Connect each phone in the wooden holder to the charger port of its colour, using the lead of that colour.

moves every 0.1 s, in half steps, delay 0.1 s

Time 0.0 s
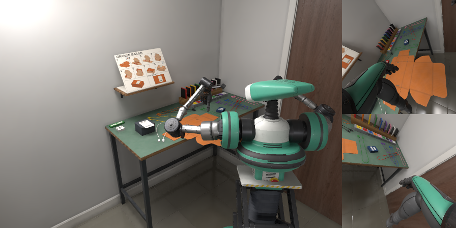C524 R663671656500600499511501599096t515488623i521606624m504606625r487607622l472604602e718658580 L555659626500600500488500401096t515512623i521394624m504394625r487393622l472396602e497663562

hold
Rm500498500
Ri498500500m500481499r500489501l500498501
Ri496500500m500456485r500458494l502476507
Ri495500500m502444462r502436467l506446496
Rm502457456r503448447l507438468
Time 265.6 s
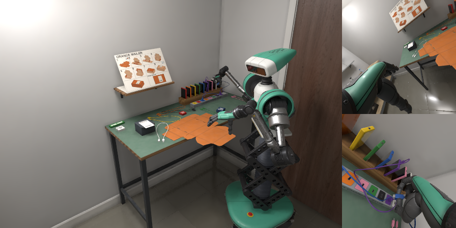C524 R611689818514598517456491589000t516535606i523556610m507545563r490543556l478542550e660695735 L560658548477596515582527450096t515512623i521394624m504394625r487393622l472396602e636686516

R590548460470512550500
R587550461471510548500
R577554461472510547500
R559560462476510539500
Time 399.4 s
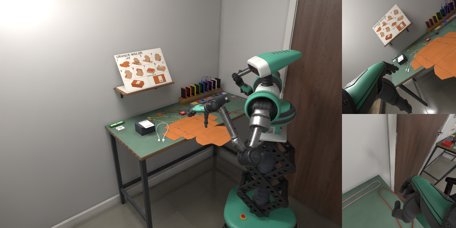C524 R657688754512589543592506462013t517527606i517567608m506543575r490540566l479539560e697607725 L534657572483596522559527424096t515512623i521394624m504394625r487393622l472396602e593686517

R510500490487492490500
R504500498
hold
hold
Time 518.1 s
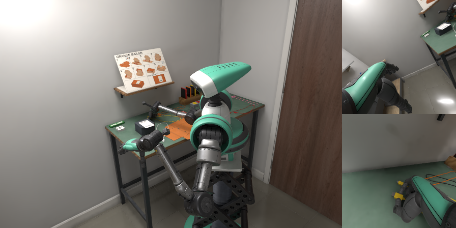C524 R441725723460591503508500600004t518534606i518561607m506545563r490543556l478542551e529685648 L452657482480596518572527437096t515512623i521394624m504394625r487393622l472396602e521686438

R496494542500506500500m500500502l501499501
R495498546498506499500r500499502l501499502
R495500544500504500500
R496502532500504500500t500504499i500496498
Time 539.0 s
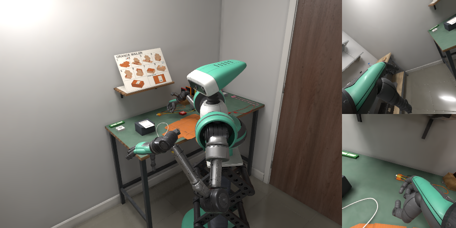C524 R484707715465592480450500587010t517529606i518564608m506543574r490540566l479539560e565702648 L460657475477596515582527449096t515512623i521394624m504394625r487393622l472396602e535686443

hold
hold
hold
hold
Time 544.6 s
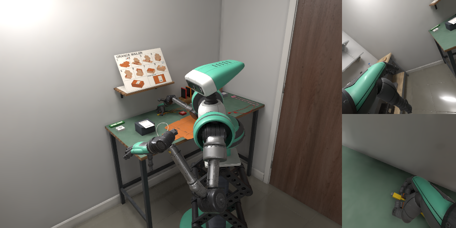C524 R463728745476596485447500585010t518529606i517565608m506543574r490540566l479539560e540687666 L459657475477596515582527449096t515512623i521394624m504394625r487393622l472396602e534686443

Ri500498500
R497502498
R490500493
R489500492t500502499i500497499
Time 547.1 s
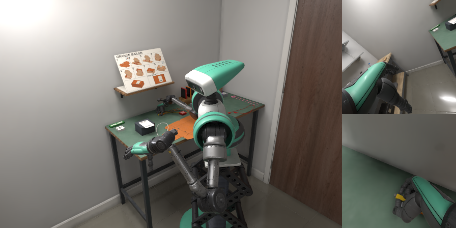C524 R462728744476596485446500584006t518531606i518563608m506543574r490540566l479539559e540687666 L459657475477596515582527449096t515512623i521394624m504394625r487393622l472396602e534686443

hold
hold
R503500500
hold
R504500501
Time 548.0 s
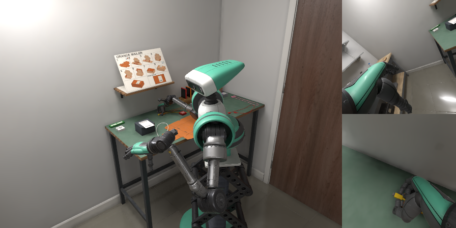C524 R464728745476596485447500585005t518532606i518561607m506543573r490540566l479539559e541687666 L459657474477596515582527449096t515512623i521394624m504394625r487393622l472396602e534686443

R499504502m500500497r500500497l501501497
Rm500500497r500500497
Rt500505499i501496499m500500497r500500497l501500498
Rt500506498m500500497r500500497l500500498
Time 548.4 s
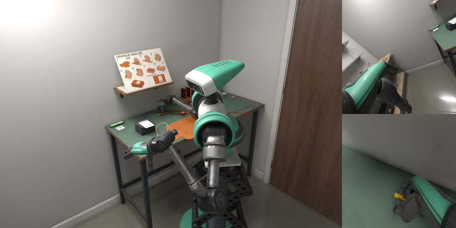C524 R464728745476596485447500585001t518535605i518559606m506543569r490540562l479540556e541687666 L459657475477596515582527449096t515512623i521394624m504394625r487393622l472396602e534686443

Ri501495498m500500497r500500497l500500498
Rt500506498m500500497r500500497l500500498
hold
Ri501494498m500500497r500501498l500501498
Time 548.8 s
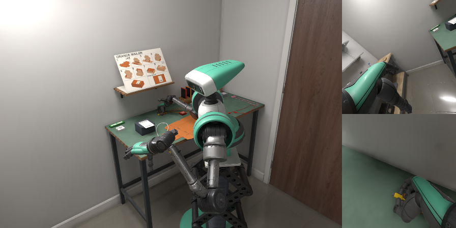C524 R464728745476596485447500585001t518535605i519559607m506543566r491540559l479540553e541687666 L459657475477596515582527449096t515512623i521394624m504394625r487393622l472396602e534686443

hold
R500498500
R500488500m500501499r499501499l500501499
R508474496t500505498i500495498m500502499
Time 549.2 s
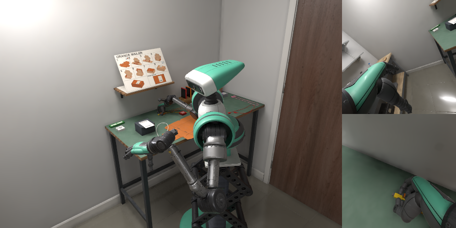C524 R464727745476596485447500584001t518535606i519559608m506543563r491541557l479541552e541687666 L459657475477596515582527449096t515512623i521394624m504394625r487393622l472396602e534686443

R524460488t500503499i500497498r499501499l500501499
R544458475t500502499i500498498m500501501r500502500l500500501
R560458463498502499500m500500502r500501501
R558460443498510499500t501503499i501497498
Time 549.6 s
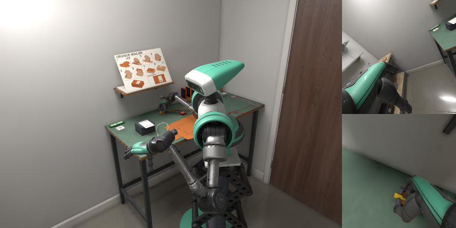C524 R472719740476596485447500585002t518535606i518559607m506545564r490542557l478541552e550691664 L459657475477596515582527449096t515512623i521394624m504394625r487393622l472396602e534686443

R538460423496520499500t501504498i501496498m500499500r500500499
R514460405494532501500i501495498m500500499l500500499
R497460395495546504500t500505498
R491462393496552509500t500506498i501494497r500501499
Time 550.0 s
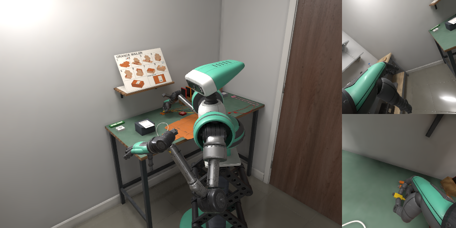C524 R476711722472595489467501595002t518535606i519559607m506545564r490542556l478541552e557699654 L459657475477596515582527449096t515512623i521394624m504394625r487393622l472396602e534686443

R495464401496552515500
R497472420498544516500i501493497m500500499
R498482446499532512500
R497490470500518507500
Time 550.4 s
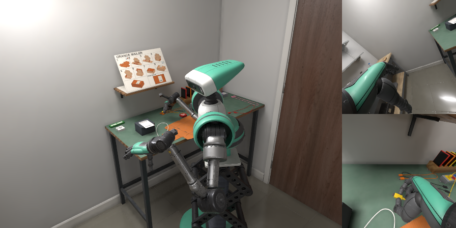C524 R475704706460592500499500600002t518535606i518559608m506545563r490543556l478541551e556706643 L459657475477596515582527449096t515512623i521394624m504394625r487393622l472396602e534686443

Rt501505498i501494497
Rt501503499i501497498
R500500500t501502499m500500501r500500501
Rm500500502r500499502l501500501
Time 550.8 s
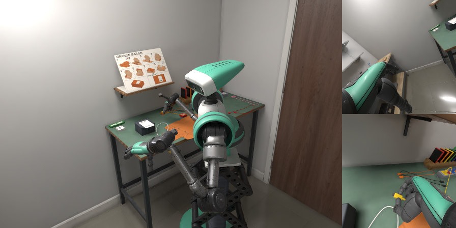C524 R475704705459591501502500600002t518535606i519559608m506545563r490543556l478541551e555707642 L459657475477596515582527449096t515512623i521394624m504394625r487393622l472396602e534686443

Rm500500503
Ri500497499
B496504500
B489512500
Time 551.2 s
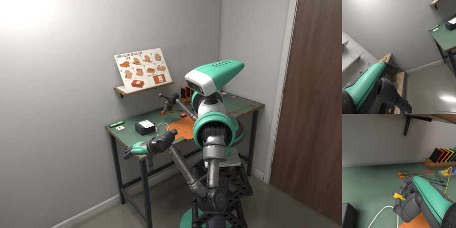C524 R475704704459591500501500600002t518535606i518559608m506545566r490542558l478541552e556707641 L459657475477596515582527449096t515512623i521394624m504394625r487393622l472396602e535686442

R502496497 B481521500
B476528500
B473531500
B474530500
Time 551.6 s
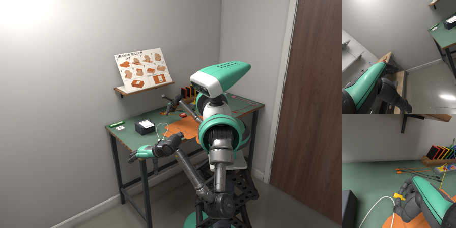C524 R484704693459591500501500600002t518535606i518559608m506545566r490542558l478541552e564707630 L469657463477596515582527449096t515512623i521394624m504394625r487393622l472396602e543686431

B478525500
B484517500
B492508501
B497500501
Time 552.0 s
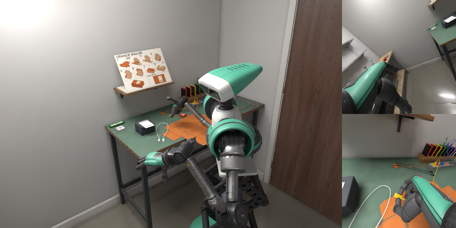C524 R491703684459591501501500600002t518535606i518559608m506545566r490542558l478541552e571707622 L476657454477596515582528449096t515512623i521394624m504394625r487393622l472396602e550686423

B495495502
B489492503
R504498501 B484490504
B479487505
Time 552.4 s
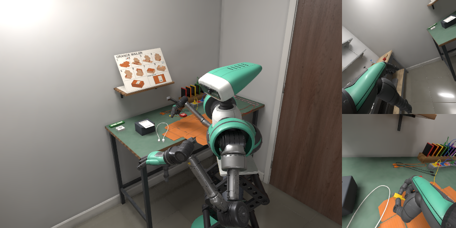C524 R493704687460591500501500600002t518535606i518559608m506545566r490542558l478541552e574707625 L479657457477596515582527450096t515512623i521394624m504394625r487393622l472396602e555686425

B474483507
B470480508
B466477509
B463475510
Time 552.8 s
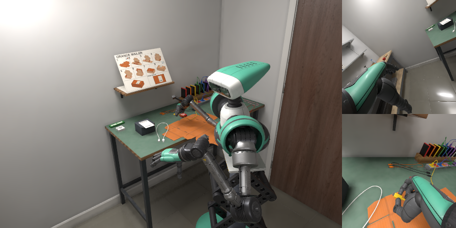C524 R502704692459591499498500600002t518535606i518559608m506545566r490542558l478541552e585707632 L494657462477596514583527452096t515512623i521394624m504394625r487393622l472396602e570686433

B460473511
B457471511
B454470512
B452468513
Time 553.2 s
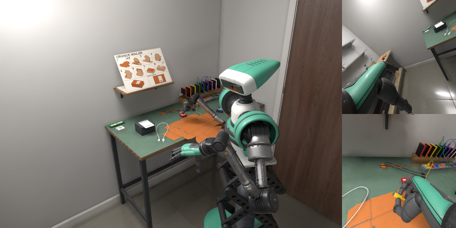C524 R516704701459591498495500600002t518535606i518559608m506545566r490542558l478541552e600707644 L515657471476596513585527455096t515512623i521394624m504394625r487393622l472396602e592686444

B451467513
B450466513
B450467514
B451467514
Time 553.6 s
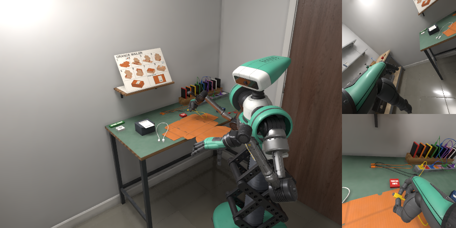C524 R531704712459591496491500600002t518535606i518559608m506545566r490542558l478541552e618707658 L540657482476596512586527458096t515512623i521394624m504394625r487393622l472396602e618686458

B451467513
B452467512
B454469512
B456471512
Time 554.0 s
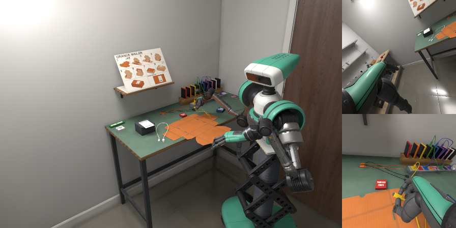C524 R545704723460591495487500599002t518535606i518559608m506545566r490542558l478541552e634707672 L563657494475596511588527461096t515512623i521394624m504394625r487393622l472396602e641686472

B459472511
B462474510
B465477510
B469480509
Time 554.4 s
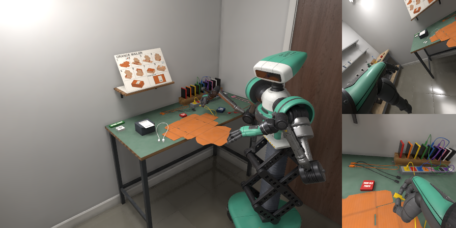C524 R557704732460591493484500599002t518535606i518559608m506545566r490542558l478541552e647707684 L581657503475596511589527464096t515512623i521394624m504394625r487393622l472396602e660686485

B474482507
B478485505
B482488505
B487492504
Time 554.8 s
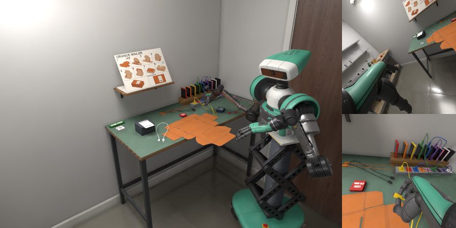C524 R563704738460591493482500598002t518535606i518559608m506545566r490542558l478541552e654707692 L591657510474596510590527466096t515512623i521394624m504394625r487393622l472396602e671686492

B493495502
B499497500
B506490500
B514477500
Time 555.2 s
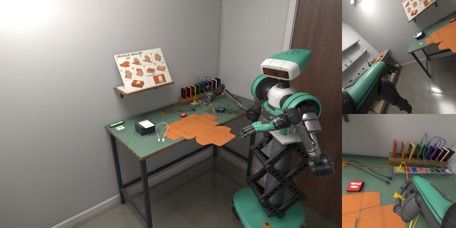C524 R564703739460591493482500598002t518535606i518559608m506545566r490542558l478541552e654707694 L593657511474596510590528466096t515512623i521394624m504394625r487393622l472396602e672686495

B521463499
B525458499
B524460499
B518469499
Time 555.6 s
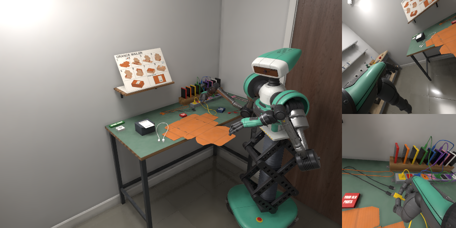C524 R551705756460591492482501598002t518535606i518559608m506545566r490542558l478541552e643707709 L580657528475596510590527465096t515512623i521394624m504394625r487393622l472396602e660686510

B509484499
hold
hold
hold
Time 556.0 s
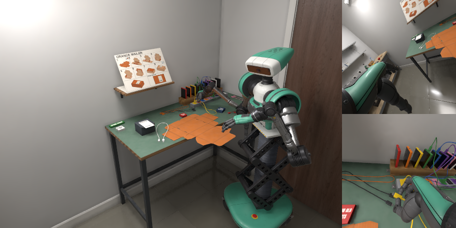C524 R549704758460591493482500598002t518535606i518559608m506545566r490542558l478541552e640707713 L578657530474596510590527466096t515512623i521394624m504394625r487393622l472396602e657686513

hold
Rt499502500i501497498r500500501l500499501
hold
hold
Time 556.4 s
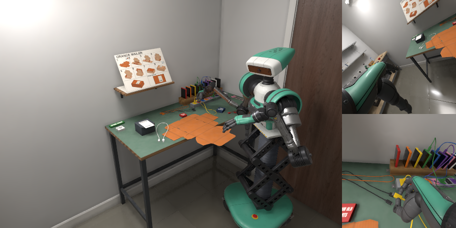C524 R549704759460591493482500598002t518534607i519559607m506545566r490542559l478540553e640707713 L577657531475596510590527465096t515512623i521394624m504394625r487393622l472396602e657686513

hold
hold
hold
R490526507500502500500
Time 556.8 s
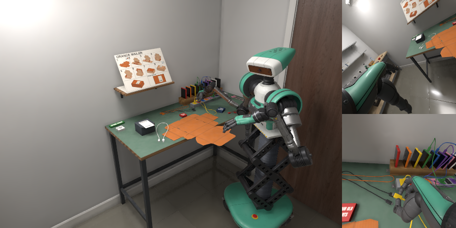C524 R549704759460591493482500598003t518534607i519559607m506545566r490542559l478540553e640707713 L577657530475596510590527466096t515512623i521394624m504394625r487393622l472396602e657686513

R483550512
R482554514500502500500
R486542509500502500500t500504498
R491524506t500503498r500500499l501501499
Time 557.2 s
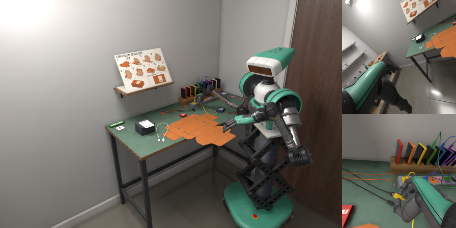C524 R546714761460591493484500599002t518534607i519559607m506545566r490542559l478540553e640708710 L577657530475596510590527466096t515512623i521394624m504394625r487393622l472396602e657686513

R498508503500502500500l501501500
hold
Rt501503499
hold
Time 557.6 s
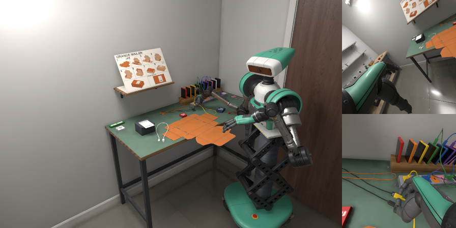C524 R545715762460591493485500599002t518534606i519559607m506545566r490542558l479541553e640708710 L577657530475596510590527466096t515512623i521394624m504394625r487393622l472396602e657686513

hold
hold
R494512495501504496500
R487524490503506490500
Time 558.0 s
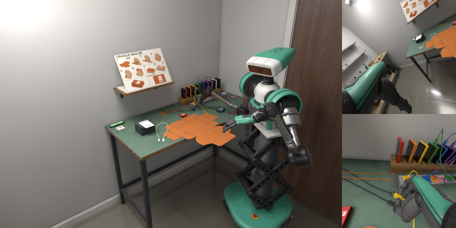C524 R545716761461592494486500599002t518534606i519559607m506545566r490542558l479541553e639708710 L577657530475596510590527466096t515512623i521394624m504394625r487393622l472396602e657686513

R483534490502508487500
R483534490502508487500
R488530493502506491500
R494522495501504496500
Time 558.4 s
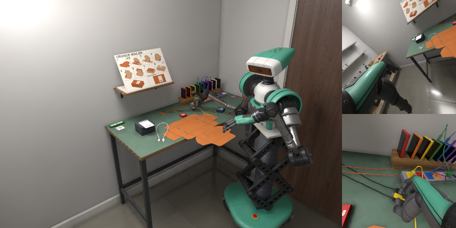C524 R542723759469595497491500600002t518534606i519559607m506545566r490542558l479541553e635708710 L577657530475596510590527466096t515512623i521394624m504394625r487393622l472396602e657686513

hold
R500504500
R500500500
hold
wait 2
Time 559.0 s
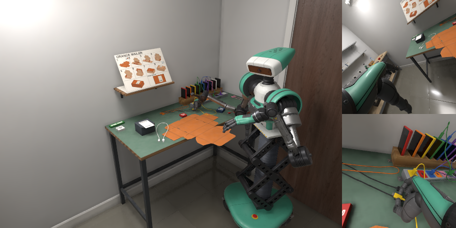C524 R542724759469595498492500600002t518534606i519559607m506545566r490542558l479541553e635708709 L577657530475596510590527466096t515512623i521394624m504394625r487393622l472396602e657686513

R500504500t500502499i500498499m500499501r500500501l500499501
R500508500
R502508501500500510500m500499502r500499502e518504496
R503508500497500520500l500500501e531508486
R503508500498500526500i500499499e534510478
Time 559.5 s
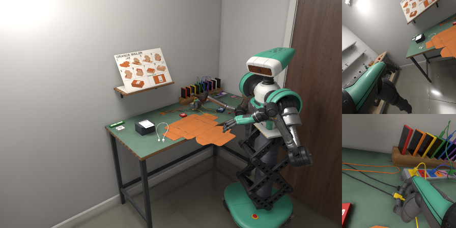C524 R541726759465594497492500600002t518534606i519559607m506544567r490542560l479540554e638709708 L577657530475596510590527466096t515512623i521394624m504394625r487393622l472396602e657686513

R502508501498500526500t500501500m500500501
R500508500499500522500i500499500m500500502r500500501l501500501
R500508500498500516500r500500502l501499502
Rm500500502
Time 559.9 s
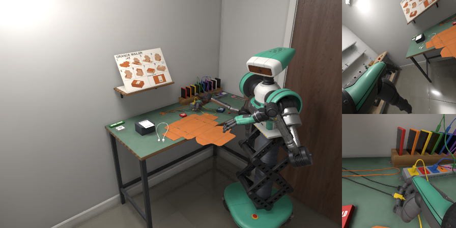C524 R541726759449586496491499600002t518534606i518559607m506543569r490541561l479540555e643710703 L578657530474596510590527466096t515512623i521394624m504394625r487393622l472396602e657686513

Ri500500501m500500502
Rr500500501l500500501
hold
Rm500500501r500499501
Rt499501500
R499506502
Rl500500501
R499506504
hold
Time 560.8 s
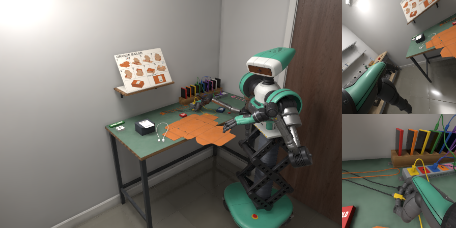C524 R541726759447585496491499600002t518534607i519559607m506543571r490540563l479539558e644711703 L578657530475596510590527466096t515512623i521394624m504394625r487393622l472396602e657686513

R499506502
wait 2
Rt500503498i500498499
R500504500t501507497i501495498m500500498r499501499l500500498
Rt501510495i501492496m500500497r500500497
R500502500m500500497l501501498
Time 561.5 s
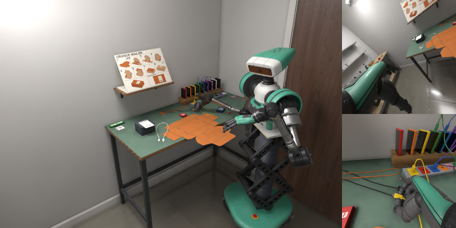C524 R541726759447585496491499600001t518535606i519559607m506543570r490541562l478540557e644711703 L577657530475596510590527466096t515512623i521394624m504394625r487393622l472396602e657686513

R500500500m500500497r500500497l501501498
R500498500m500500497r500500497l501501498
R500496500m500500497l500500498
R500492500t500508496i501493497m500500497r500501497l500500498
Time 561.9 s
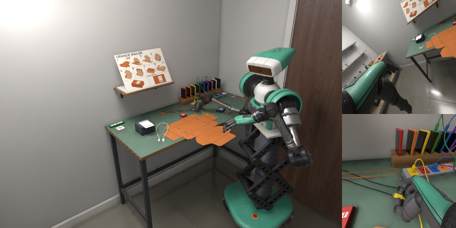C524 R541726759448585496491500600001t518535606i518559607m506543566r490540559l479541554e643711703 L577657530475596510590527466096t515512623i521394624m504394625r487393622l472396602e657686513

R499486502t500505498i501496499l500500498
R500480500t500504498m500501498l500501498
R500478500r499501499
R500478500m500501499r499502499
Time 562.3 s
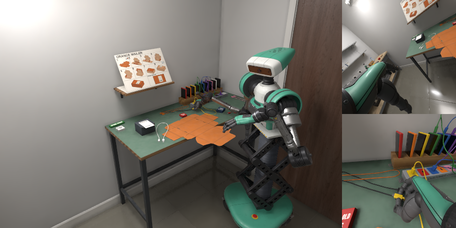C524 R541722759448585496492500600001t517535606i519559608m506544564r490541557l478541552e643710704 L577657530475596510590527466096t515512623i521394624m504394625r487393622l472396602e657686513

R500486500
R500494500
hold
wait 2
R502486497t501504498i500496498
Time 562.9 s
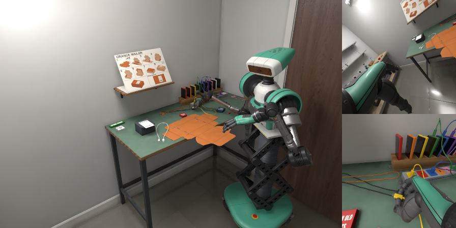C524 R541720759448585496491500600002t517535606i519559608m506545563r490543556l478541552e642710705 L577657530475596510590527466096t515512623i521394624m504394625r487393622l472396602e657686513

R505470494i500495497
R508454493t501505497
R510442493l500500499e495494516
R518424496e491490526
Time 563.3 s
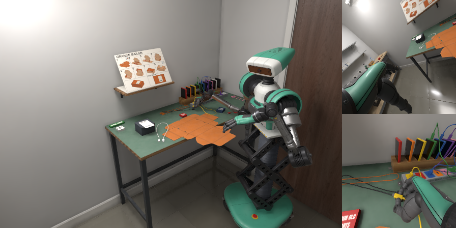C524 R542714758448585496492500600002t518535606i518559607m506545563r490543556l478541552e641710706 L577657530475596510590527466096t515512623i521394624m504394625r487393622l472396602e657686513

R523408502e483486532
R523400510505496494500t500506497i501494497
R521406518510492483500t500508497i501493497
R516426529520488470500t500506497i501494497m500501499
